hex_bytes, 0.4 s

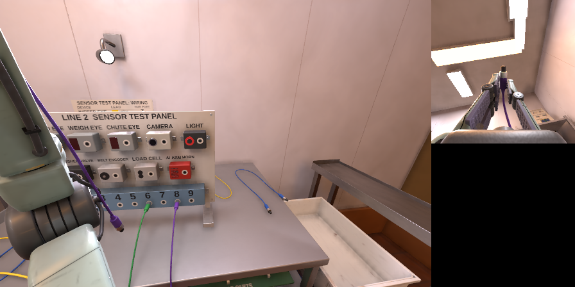R -250 -375 120, -28 -96 8, -23 15 96, 13. Base. Head -22 19. Camera 1354, 0 33 94, 100 0 0

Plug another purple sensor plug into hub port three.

65E8D883E72668795DFF2800800800800800
